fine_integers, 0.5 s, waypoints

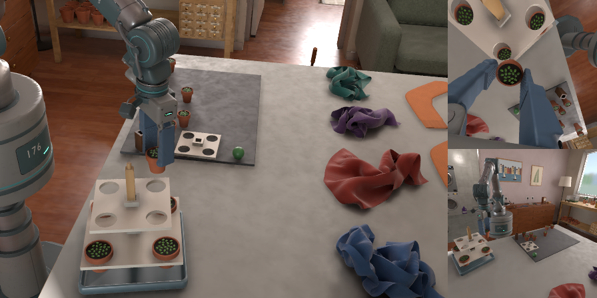R 590 -160 1061, -7 4 -100, -81 57 8, 46. Base. Camera 960 -966 1679, -21 79 -57, 96 29 5
59023,-15994,106144,14266,-27508,-1075,4569,0,0,0

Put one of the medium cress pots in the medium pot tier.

59901,-19408,105979,14111,-27531,-991,3481,3,2,0
